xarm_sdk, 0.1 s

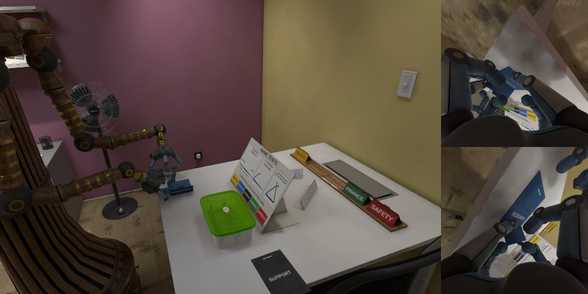R 577 2 33, 65 28 -71, 75 -5 66, 15, tips 0 0 179, 34 0 132, 0 34 132, -34 0 132. L 575 153 35, 3 -59 -81, -4 81 -59, 15, tips 0 0 179, 35 0 132, 0 -35 132, -34 0 132. Base. Camera 598 -1208 814, 20 88 -42, 97 -24 -5
right.set_servo_cartesian([576.6, 2.1, 32.7, 136.8, -14.0, 99.2])
right.set_gripper_position(66)
right.move_thumb(0.0, -0.5, 178.9)
right.move_index(34.4, 0.1, 131.7)
right.move_middle(0.2, 34.2, 131.9)
right.move_ring(-34.0, 0.0, 131.7)
left.set_servo_cartesian([575.3, 152.8, 35.2, -144.1, 0.2, -177.1])
left.set_gripper_position(66)
left.move_thumb(0.0, 0.2, 178.5)
left.move_index(34.5, -0.4, 132.3)
left.move_middle(0.0, -34.5, 132.2)
left.move_ring(-34.2, -0.2, 132.1)
base.move(0.0, 0.0, 0.0)

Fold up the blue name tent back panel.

right.set_servo_cartesian([576.5, 1.8, 30.8, 136.9, -14.0, 98.9])
right.set_gripper_position(67)
right.move_thumb(0.0, -1.1, 179.4)
right.move_index(34.7, 0.0, 131.5)
right.move_middle(0.2, 34.3, 131.9)
right.move_ring(-34.1, 0.0, 131.7)
left.set_servo_cartesian([575.2, 152.6, 33.8, -144.0, 0.2, -177.1])
left.move_thumb(0.0, 0.8, 179.2)
left.move_index(34.4, -0.5, 132.8)
left.move_middle(0.0, -34.6, 132.1)
left.move_ring(-33.9, -0.4, 132.7)
base.move(0.0, 0.1, 0.0)
